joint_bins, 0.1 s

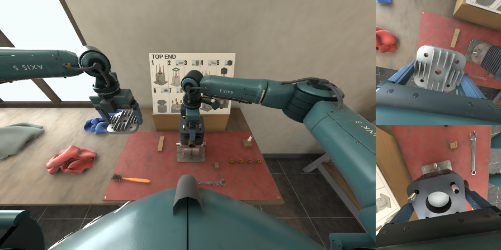R joints 86 14 -92 82 -94 87 -22, 487 -19 192, 1 -2 -100, -100 0 -1, 110. L joints 117 50 -117 107 -76 79 52, 445 233 269, 1 -1 -100, 0 -100 1, 104. Torso joints 449. Base. Head 0 46. Camera 110 0 592, 70 0 -72, 0 -100 0

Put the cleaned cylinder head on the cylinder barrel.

131 128 130 128 131 132 128 255 128 128 128 128 128 128 128 213 128 128 128 128 128 128
